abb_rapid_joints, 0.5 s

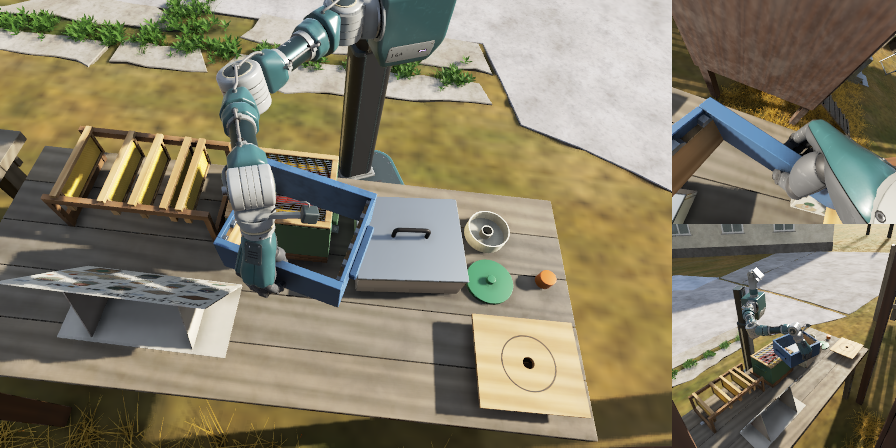R joints 90 60 -73 57 78 -79 34, 638 -480 297, -8 31 -95, 82 -53 -24, 12, tips 15 32 123, 20 59 125, 3 59 125, -13 57 122, -27 55 110. Torso joints 622. Base. Camera 950 -509 1052, -46 19 -87, 31 95 5
MoveAbsJ [90.5,59.8,-73.0,57.2,77.9,-78.8,34.3], vmax, fine, tool0;
g_MoveTo 11.6;
Set_thumb [14.8,32.4,123.4];
Set_index [19.7,59.1,125.2];
Set_middle [3.1,58.9,125.4];
Set_ring [-13.2,57.3,121.8];
Set_little [-27.5,54.9,109.5];
Set_torso [621.6];
Set_base [0.0,0.0,0.0];

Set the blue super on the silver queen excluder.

MoveAbsJ [91.2,58.1,-73.2,54.3,77.9,-80.2,33.1], vmax, fine, tool0;
g_MoveTo 0.0;
Set_thumb [15.4,53.6,115.4];
Set_index [19.7,44.3,119.5];
Set_middle [4.1,49.1,120.8];
Set_ring [-12.2,50.9,119.2];
Set_little [-27.0,55.0,109.3];
Set_base [-76.3,-6.1,-5.2];
